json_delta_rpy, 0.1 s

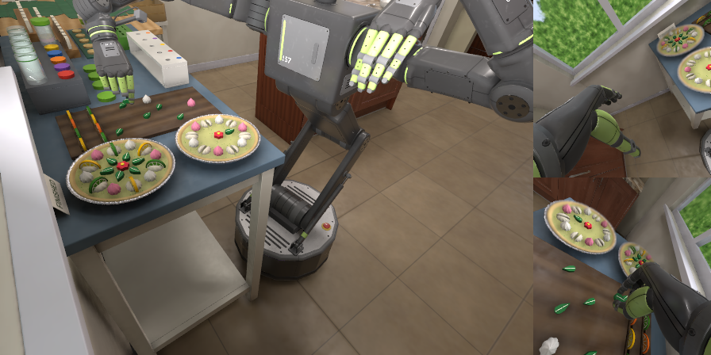R 526 -225 951, 0 1 -100, 26 97 1, 5, tips 15 31 124, 16 58 126, 7 44 71, -9 40 63, -22 39 57. L 297 307 1146, 0 0 -100, -100 0 0, 96, tips 15 12 123, 21 -106 124, 4 -106 125, -13 -107 122, -28 -104 102. Base. Camera 809 503 1339, -57 -47 -68, -69 72 8

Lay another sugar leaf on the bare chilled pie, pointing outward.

{"right": {"position": {"x": -12.7, "y": 31.1, "z": -0.3}, "rotation": {"roll": -0.1, "pitch": 0.0, "yaw": 0.6}, "grip": 0.00}}
